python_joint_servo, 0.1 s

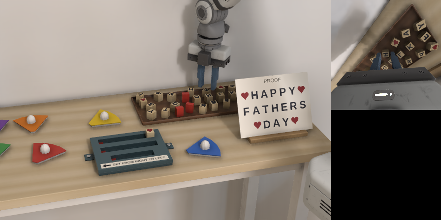R joints -12 47 89 -1 43 67, 651 127 45, 1 0 -100, -82 -58 0, 28. Torso joints 497. Base. Camera -492 886 743, 76 -41 -50, -47 -88 1
arm.servo_j([-0.214, 0.829, 1.551, -0.009, 0.756, 1.175])
arm.gripper.move(0.028)
torso.move(0.497)
base.move(0.000, 0.000, 0.000)

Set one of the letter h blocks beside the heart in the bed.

arm.servo_j([-0.215, 0.855, 1.546, -0.009, 0.735, 1.167])
